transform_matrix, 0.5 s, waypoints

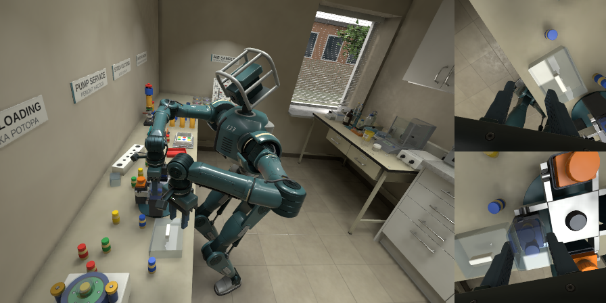R 446 103 158, 0 0 -100, -28 -96 0, 46. L 408 350 214, -1 0 -100, 49 -87 0, 44. Base. Camera 534 849 762, -41 -78 -48, -91 39 14
right matrix: 0.959 -0.285 -0.004 0.446 -0.285 -0.959 -0.003 0.103 -0.003 0.004 -1.000 0.158; gripper: 0.046
left matrix: 0.871 0.491 -0.009 0.408 0.491 -0.871 -0.005 0.350 -0.010 0.000 -1.000 0.214; gripper: 0.044
base: 0.000 0.000 0.000

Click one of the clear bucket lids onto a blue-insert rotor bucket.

right matrix: 0.959 -0.284 -0.004 0.446 -0.284 -0.959 -0.003 0.105 -0.003 0.004 -1.000 0.148; gripper: 0.038
left matrix: 0.872 0.490 -0.009 0.407 0.490 -0.872 -0.005 0.350 -0.010 0.000 -1.000 0.214
